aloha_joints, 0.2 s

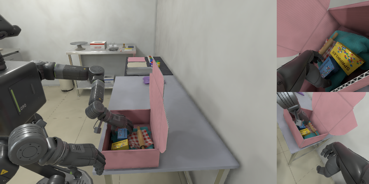R joints 35 68 -16 122 76 -77 10, 419 -297 187, 0 1 -100, 87 49 1, 39, tips 15 20 124, 21 73 125, 4 74 125, -12 74 121, -27 76 109. L joints 84 12 -102 96 37 -89 87, 509 16 51, 8 25 -96, -100 -1 -8, 76, tips 15 -1 124, 21 -92 126, 4 -92 126, -13 -92 121, -28 -93 108. Torso joints 282. Base. Camera 575 -615 635, 4 89 -46, 100 -4 0
[1.460, 0.217, -1.777, 1.668, 0.642, -1.558, 1.514, 0.79, 0.015, -0.001, 0.124, 0.021, -0.092, 0.126, 0.004, -0.092, 0.126, -0.013, -0.092, 0.121, -0.028, -0.093, 0.108, 0.602, 1.182, -0.285, 2.137, 1.326, -1.350, 0.171, 0.40, 0.015, 0.020, 0.124, 0.021, 0.073, 0.125, 0.004, 0.074, 0.125, -0.012, 0.074, 0.121, -0.027, 0.076, 0.109, 0.282, 0.000, 0.000, 0.000]

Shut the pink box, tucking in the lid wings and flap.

[1.503, 0.231, -1.731, 1.704, 0.687, -1.601, 1.483, 0.79, 0.015, -0.001, 0.124, 0.021, -0.093, 0.126, 0.004, -0.092, 0.126, -0.013, -0.092, 0.121, -0.027, -0.094, 0.108, 0.602, 1.182, -0.285, 2.137, 1.326, -1.350, 0.171, 0.40, 0.015, 0.020, 0.124, 0.021, 0.073, 0.125, 0.004, 0.074, 0.125, -0.012, 0.074, 0.122, -0.027, 0.076, 0.109, 0.282, 0.000, 0.000, 0.000]
